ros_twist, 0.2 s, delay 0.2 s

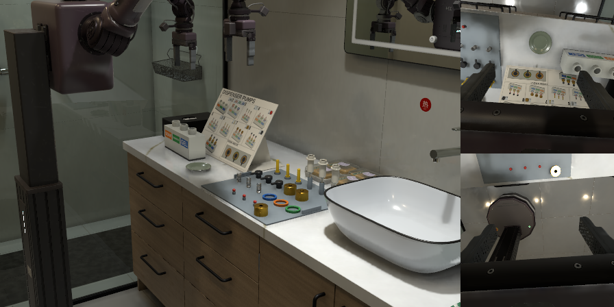R 454 -312 502, 0 -1 -100, 0 -100 1, 110. L 489 111 431, 0 0 -100, 0 100 0, 110. Base. Camera -543 -1815 746, 52 80 -29, 84 -54 0

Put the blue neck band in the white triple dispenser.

right_twist: {linear: {x: 0.010, y: -0.011, z: -0.006}, angular: {x: 0.01, y: 0.01, z: 0.00}}
right_gripper: {position: 0.110}
left_twist: {linear: {x: 0.009, y: -0.010, z: -0.002}, angular: {x: 0.01, y: 0.01, z: 0.00}}
left_gripper: {position: 0.110}
cmd_vel: {linear: {x: 0.177, y: -0.187}, angular: {z: -0.11}}
